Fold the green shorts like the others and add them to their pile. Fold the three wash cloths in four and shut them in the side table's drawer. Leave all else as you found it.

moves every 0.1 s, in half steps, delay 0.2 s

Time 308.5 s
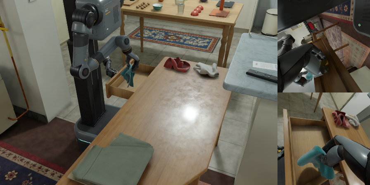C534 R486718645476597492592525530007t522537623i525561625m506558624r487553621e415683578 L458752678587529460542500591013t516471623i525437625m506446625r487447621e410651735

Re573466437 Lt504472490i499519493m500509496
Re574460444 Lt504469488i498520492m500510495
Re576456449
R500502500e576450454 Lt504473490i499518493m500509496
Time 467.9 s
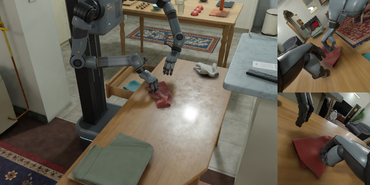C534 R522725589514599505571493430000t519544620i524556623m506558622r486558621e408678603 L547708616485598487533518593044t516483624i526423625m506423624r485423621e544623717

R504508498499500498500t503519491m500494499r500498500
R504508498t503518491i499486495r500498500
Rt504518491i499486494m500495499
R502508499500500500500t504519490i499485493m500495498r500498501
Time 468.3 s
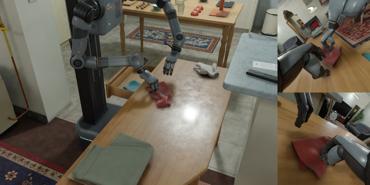C534 R523725588516599504571492430000t517547619i524555623m506553622r487553620e408678603 L547708616485598487533518593044t516483624i526423625m506423624r485423621e544623717

Ri499485493m500495498
hold
hold
Rt504520490
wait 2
R494508507505500507500t503517492i499487494m500496499r500501500
R491506510512500512500t502505498i500494498m500501501r500504500
R492506508515500513500t501488503i500505501m500508502r499510500e508502488
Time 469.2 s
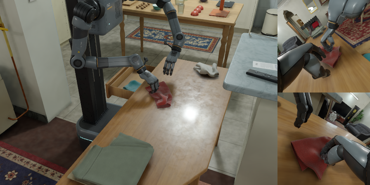C534 R523725588516599504571492430000t517548620i524555623m506553622r487551621e408678603 L547708616485598487533518593044t516483624i526423625m506423624r485423621e544623717

R493504505512500512500t500486504m500507502r499507500e510502478
R495504504512500512500t500479504i501511501m500512502r499512500e510500483
R497504503511500510500t499486503i501507501m500508503r499506500
R497504503508500509500t500490500i501511500m500513502r499511500
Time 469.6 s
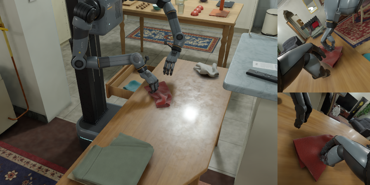C534 R522724589507599513571504430004t517538623i525559624m506558623r486559621e410679601 L547708616485598487533518593044t516483624i526423625m506423624r485423621e544623717

R498504505508500509500t500499500i501507501m500510503r499506500
R498504505508500508500t500496500i501512501m500515502r499511500
R497504503506500508500t500499500i501508501m500511502r499507500
R499506503505500507500t500495500i501511500m500515502r499510500
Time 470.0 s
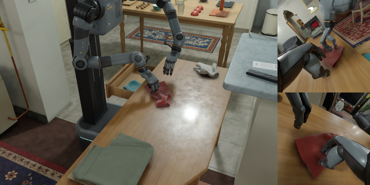C534 R521724590501598519570513430023t517527624i525567624m506566624r485568620e413679600 L547708616485598487533518593044t516483624i526423625m506423624r485423621e544623717

R499506503505500507500t500498500i501507500m500510502r500504500
R497506503504500505500t500494499i501510499m500513501r499507500
R497506503t500496500i501506500r500503500
R495508504t500494500i501508500m500513501r500506500
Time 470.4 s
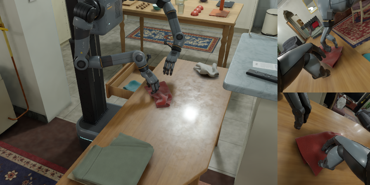C534 R520723591497598522570518430035t517523624i526575624m506574624r485577620e414680600 L547708616485598487533518593044t516483624i526423625m506423624r485423621e544623717

R495508504499500498500t500495500i501506500m500512501
R495508504497500497500t500495500i501506500m500512501r500505501
R495510504497500497500t500495500i501506500m500512501r500504501
R493512505493500494500r500503501
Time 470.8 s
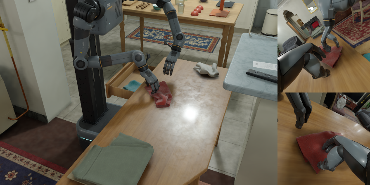C534 R519723591499598521570516430049t517517624i527582624m506581624r484582620e413679601 L547708616485598487533518593044t516483624i526423625m506423624r485423621e544623717

R494512507489500490500i500502500m500508502
R494514507488500488500m500506502r500501500
R495516504487500486500i500498500m500504502r500499500
R495516504485500487500i500497501m500503502r500498500
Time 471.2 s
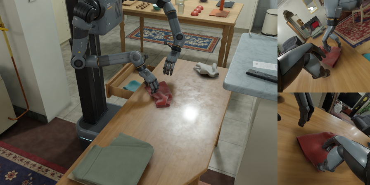C534 R519724592505599514571506429057t517513624i527587624m506587624r484586621e409679602 L547708616485598487533518593044t516483624i526423625m506423624r485423621e544623717

R497516503488500488500t500503500i500498501m500504501r500499500
R499514503492500492500t501514498i499492500m500497500r500495500
Rt502525495i499486499m500493499
Rt502531493i499482498m500490499r500495500
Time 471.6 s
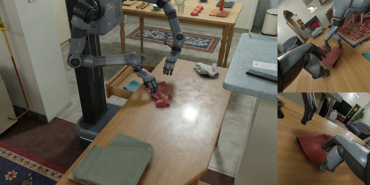C534 R518725592515599504571492430056t517513624i527585625m506587625r484585621e404677604 L547708616485598487533518593044t516483624i526423625m506423624r485423621e544623717

Rt501520495m500489499r501494500
Rt500504500i500494499m500491500r501492500
Rt499496503i500497500m500492500r501491500
Rt499492503i500500501m500495500r501492500
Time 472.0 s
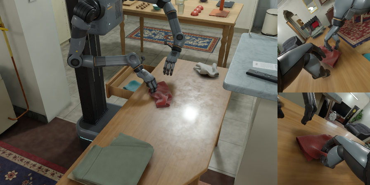C534 R519725592516599503570491430015t518542618i525568623m506578623r485578621e404677604 L547708616484598487533518593044t516483624i526423625m506423624r485423621e544623717

Rt499493503i500501501m500497501r501494500
Rm500497501r500495500
Rt500495502
hold
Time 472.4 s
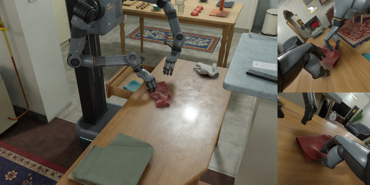C534 R519725592516599503570491430020t517534622i525567624m506574624r485569621e404677604 L547708616485598487533518593044t516483624i526423625m506423624r485423621e544623717

R497510503t500497501r500498499
Ri500502500
Rt499497500
Rr500499500
Rt500497501
hold
Rt500498501
Rt500502499i500499500m500497500
R499510503t500507498i500496500m500496500
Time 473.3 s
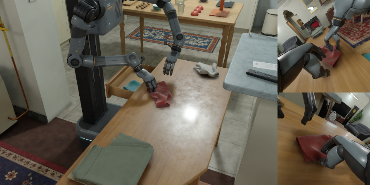C534 R519725592516599503571491430024t517530623i526569624m506573624r486566621e404677604 L547708616485598487533518593044t516483624i526423625m506423624r485423621e544623717

Rt501516495i499491498m500493499
R500510500t503525491i499486496m500491498
R500508500t503524489i499486495m500490497r500499500
R500508500t502518492i499488496m500492498r500498500
Ri499487496m500493499r500498500
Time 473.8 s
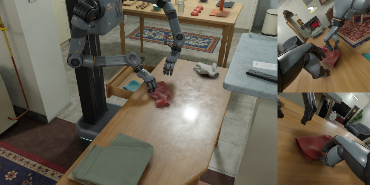C534 R519725592516599503571491430004t518544619i525562623m506568623r486565621e404677604 L547708616485598487533518593044t516483624i526423625m506423624r485423621e544623717

R501508502m500494499r500498500
R503508501t503517491i499486495m500494499r500497500
Rt503518491i499485495m500494499
hold
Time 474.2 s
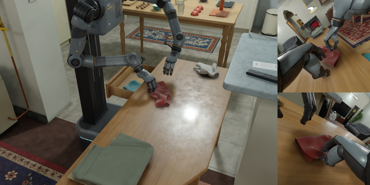C534 R519725591516599503571491430001t518545619i525562623m506563622r486563621e404677603 L547708616485598487533518593044t516483624i526423625m506423624r485423621e544623717

R501510502m500494499r500498500
Rt503519491i499484495
R501508502
Rt503520490m500494498r500498500
R499510503i499483494m500493498
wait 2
R501500502t503521489r500499500
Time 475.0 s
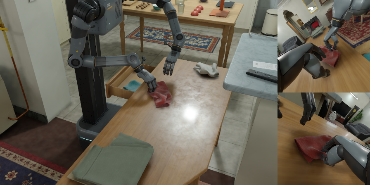C534 R519725591516599503570491430000t518545620i525561624m506562623r486559621e405677603 L547708616485598487533518593044t516483624i526423625m506423624r485423621e544623717

R499498503
R501492502r500499500
R501482502i499483493
R502474505500504500500r500499500
R506472508500508500500
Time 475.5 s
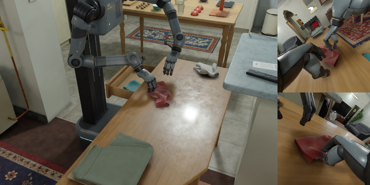C534 R519724591515599504571492430000t518545620i525561624m506561623r486558621e405677603 L547708616484598487533518593044t516483624i526423625m506423624r485423621e544623717

R509472511500508500500e515504494
R512476512501508502500e518504477
R511482510501508502500e518504486
R509486511500506500500
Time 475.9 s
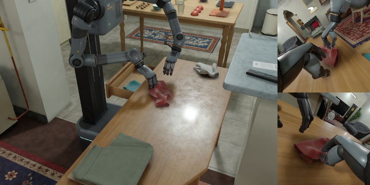C534 R520718593516599503567492427000t518545620i525561624m506561623r486557621e406678604 L547708616485598487533518593044t516483624i526423625m506423624r485423621e544623717

R506492508m500493497
hold
hold
hold
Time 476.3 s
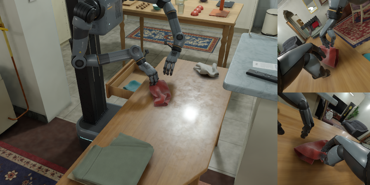C534 R522715594516599503564492424000t518545620i525561624m506561623r487557621e410679603 L547708616485598487533518593044t516483624i526423625m506423624r485423621e544623717

hold
hold
R502500504 L502500514500496500500
L502500530497494499500
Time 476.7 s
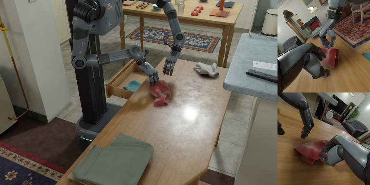C534 R522715594516599503564492424000t518545620i525561624m506561623r487557621e410679603 L547708616485598487533518593044t516483624i526423625m506423624r485423621e544623717

R502498505 L502502545497490499500
R501496508 L504502553497488499500
R502496510e502500490 L504502559495486498500
R503498512e504500483 L504504564495484498500
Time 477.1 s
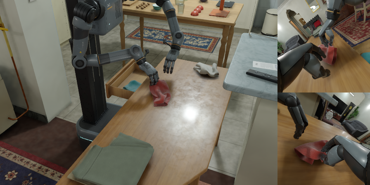C534 R522714595516599503564492424000t518545620i525561624m506561623r487557621e410679603 L548708623486598485528519594044t516483624i526423625m506423624r485423621e543622723

R505500511e505500481 L505502566497484499500
R505500511e505500482 L504502564497484499500
R505500511e504500489 L504502559495484498500
R504500514498498501500 L504504559495484498500
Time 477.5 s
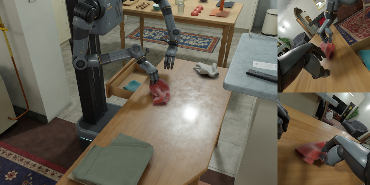C534 R523714597516599503564492424000t518545620i525561624m506561623r487557621e411679601 L549708636490598481517521596044t516483624i526423625m506423624r485423621e538621738

R505500515 L505502557495484498500
R505500515 L504502555497484499500
R505502515 L504502553497484499500
R505502517 L505504550495484498500
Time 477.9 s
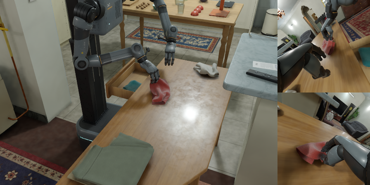C534 R524714599515599502565492424000t518545620i525561624m506561623r487557621e413679600 L549708648494597476506524597044t516483624i526423625m506423624r485423621e530622751

R506500519497498499500 L503504547495484498500
R506500519 L502504545497484497500
R506502519e508502494 L503502542497482497500
R506502519e511502486 L502502540495482498500
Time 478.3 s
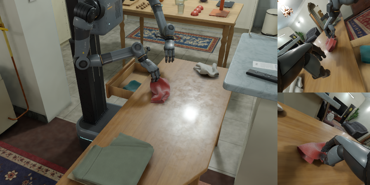C534 R525714603516599501565491425000t518545620i525561624m506561623r487557621e414680602 L550709659499596473494527596044t516483624i526423625m506423624r485423621e521622760

R506502519e511500484 L501502537495484498500
R505502522500498500500e511500486 L502504534495484498500
R506502524498498501500e510500493 L502504530495484498500
R508502523e510502502 L502504530497484497500
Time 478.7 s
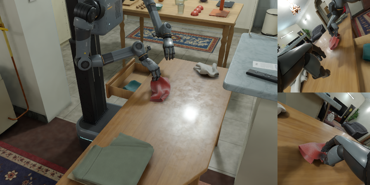C534 R526714607516599501566490425000t518545620i525561624m506561623r487557621e416680600 L551708667504595471483530594044t516483624i526423625m506423624r485423621e511623768

R509502525e511502500 L502502525497484497500
R507502525e512502493 L501502523495482498500
R507502525500498500500e515500489 L500502520495482498500
R507504525498498501500e515500489 L501502517497484497500
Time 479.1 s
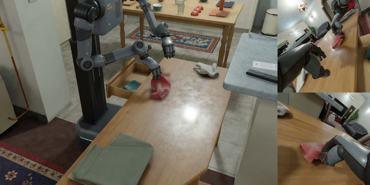C534 R528714612516599501566490426000t518545620i525561624m506561623r487557621e419680600 L551709673509594468472533590044t516483624i526423625m506423624r485423621e502627773

R506504528e518500490 L501502513497484497500
R508502529e518500490 L500502511497484499500
R508504529e521500489 L501502508497486499500
R509504531500498500500e521500493 L500502504497490499500
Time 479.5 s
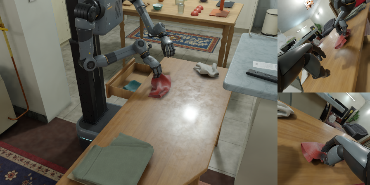C534 R529715618515599500567489426000t518545620i525561624m506561623r487557621e425681598 L551709676515593467460536584044t516483624i526423625m506423624r485423621e489633775

R509506531e522500490 L499502503497494499500
R507506532498498501500e526498489
R509504531e524498496
R510506533
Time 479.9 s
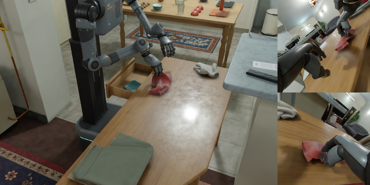C534 R531716623516599500567489427000t518545620i525561624m506561623r487557621e429681597 L551709676517593467456538582044t516483624i526423625m506423624r485423621e485635775

R509506535
R509506535499498498500
R508506534497498499500
R508506529
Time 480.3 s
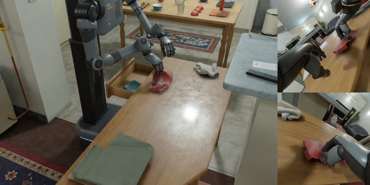C534 R533717631516599499568489427000t518545620i525561624m506561623r487557621e434681600 L551709676517593467456538582044t516483624i526423625m506423624r485423621e485636775

R506504524
R504504520
R503502512
R502502505
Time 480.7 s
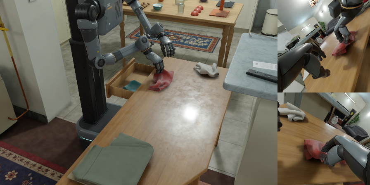C534 R534718636516599498568488428000t518545620i525561624m506561623r487557621e437681603 L551709676517593467456538582044t516483624i526423625m506423624r485423621e485636775

hold
hold
B499500500
B490500500
B476500500
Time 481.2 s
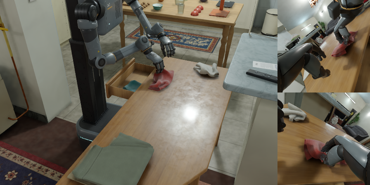C534 R534718637516599498568488428000t518545620i525561624m506561623r487557621e437681604 L551709676517593467456538582044t516483624i526423625m506423624r485423621e485636775

B464500500
B462500500
B471500500
B487500500
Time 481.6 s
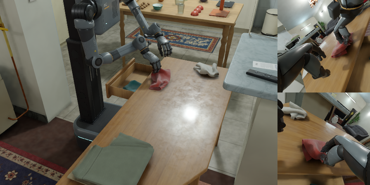C534 R527718640515599499568488428000t518545620i525561624m506561623r487557621e429681607 L543709679517593467456537582044t516483624i526423625m506423624r485423621e477635779

hold
hold
L503502501
hold
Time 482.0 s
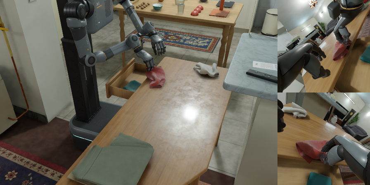C534 R519718643516599498568488428000t518545620i525561624m506561623r487557621e422681610 L535709683518593467456538582044t516483624i526423625m506423624r485423621e470636781

hold
hold
hold
hold
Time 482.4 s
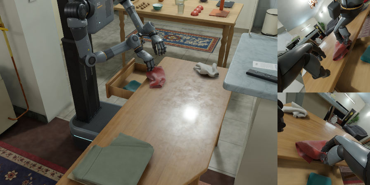C534 R519718643516599498568488428000t518545620i525561624m506561623r487557621e422681610 L536709683518593467456538582044t516483624i526423625m506423624r485423621e470635781

hold
R499506503
R501514502
R502518499
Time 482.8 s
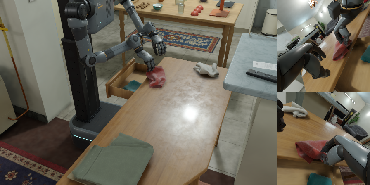C534 R519718643516599498568488428000t518545620i525561624m506561623r487557621e422681610 L536709682517593467456538582044t516483624i526423625m506423624r485423621e470635781

R502516499
R500514500
R501512502t503521490m500493498
R501508502t502513494i499487495m500495498r500502500
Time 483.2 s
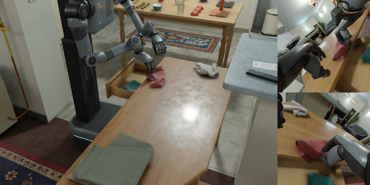C534 R519721643516599498568488428000t518545620i525561624m506561623r487557621e422681609 L536709683517593467456538582044t516483624i526423625m506423624r485423621e470635781

Rt500497501i500496499m500499500r500504500
Rt499486503i500501500m500502501r499506500
Rt499484503i500502500
Rt499485503m500502501
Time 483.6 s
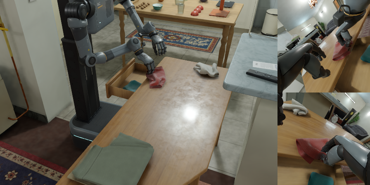C534 R519723643516599498568488428001t518544620i525562624m506561624r486559621e422681609 L536709683517593467456538582044t516483624i526423625m506423624r485423621e470635781

Ri500503500m500502500r500502500
R498502505i500504500m500504500r500504500
R496502506t500499500m500503500r500503500
R496502506t500497499i500505500m500505500r500505500
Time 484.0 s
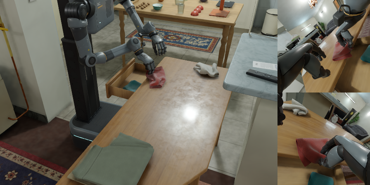C534 R519723643516599498568488428019t516528624i525564624m506564625r486564621e422681609 L536709683517593467456538582044t516483624i526423625m506423624r485423621e470635781

R496500506t500499499i500502500m500502500r500502500
R496500506t500495500i501505501m500506500r499506500
R496498506
R498490505
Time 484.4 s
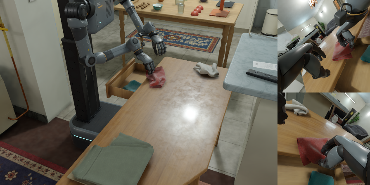C534 R518723644516599498568488428027t516525623i525568624m506568624r485568621e421681610 L536709682517593467456538582044t516483624i526423625m506423624r485423621e470635781

R499482503
R500480500
R502482499
R502480499
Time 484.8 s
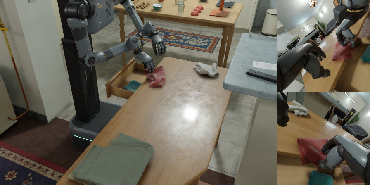C534 R518720644516599498568488428034t516522624i526572625m506573625r485573621e421681610 L536709683517593467456538582044t516483624i526423625m506423624r485423621e470635781

R501476497
R501474493
R500474489
R501480487497494499500
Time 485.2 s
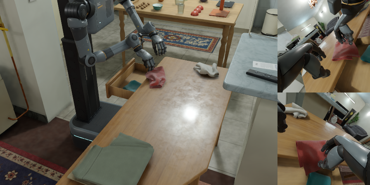C534 R518715643516599499568488428034t516522624i526572625m506573625r485573621e421681610 L536709683517593467456538582044t516483624i526423625m506423624r485423621e470635781

R500486485497488499500
R500490480497478497500e489496450
R500492476494470496500
R502494471494466496500
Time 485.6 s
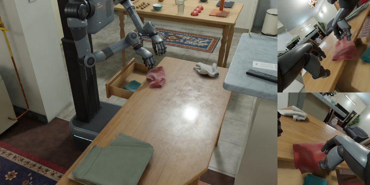C534 R518711641516599498571487431034t516522624i526572625m506573625r485573621e420681607 L536709683517593467456538582044t516483624i526423625m506423624r485423621e470635781

R503496466495466498500
R502494460494466496500
R502494455494466496500
R503496451494466496500
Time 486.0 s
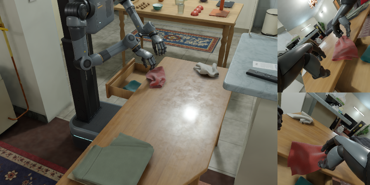C534 R518709634519598498585483451034t516522624i526572625m506573625r485573621e417679594 L536709682517593467456538582044t516483624i526423625m506423624r485423621e470635781

R503498446496468495500
R502498440496468495500e476452415
R501498438494468496500
R502500440494470496500
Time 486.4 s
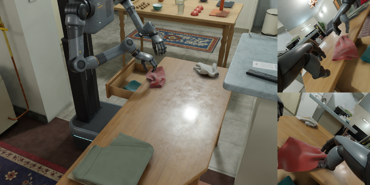C534 R519708623523597499594478474034t516522624i526572625m506573625r485573621e412673578 L536709682517593467456538582044t516483624i526423625m506423624r485423621e470635781

R504500444497472497500
R503500453497478497500
R502500464497484499500
R503500481
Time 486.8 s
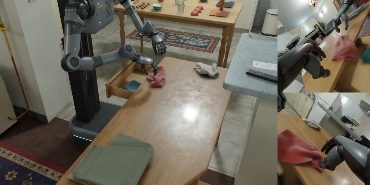C534 R519708610525597500597475498034t516522624i526572625m506573625r485573621e408662563 L536709682517593467456538582044t516483624i526423625m506423624r485423621e470636781

R502500495500498500500
hold
hold
hold
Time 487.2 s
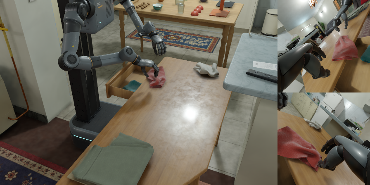C534 R520707605526597501596474505034t516522624i526572625m506573625r485573621e407657558 L536709683517593467456538582044t516483624i526423625m506423624r485423621e470635781

hold
hold
R499502503
hold
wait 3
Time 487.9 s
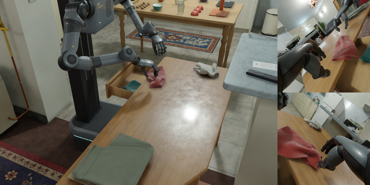C534 R520708605526597501596474505034t516522624i526572625m506573625r485573621e407657558 L536709683517593467456538582044t516483624i526423625m506423624r485423621e470635781

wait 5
Le494502501
Le489504500
Le485508500
Le480512500
Le475516498
Le468524497
Le458532494
Le448544490
Le434556485
L503500501e419572479
Le435558487
Le383610457
Le374620446
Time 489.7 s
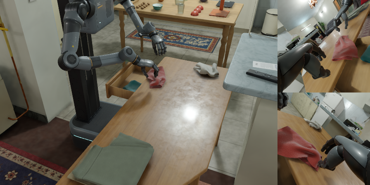C534 R520708605526597501596474505034t516522624i526572625m506573625r485573621e407657558 L536709683517593467456538582044t516483624i526423625m506423624r485423621e470636781

R501502502 Le475540487
Le485526491
L503500501e485520491
L503500501500500500500e477526486
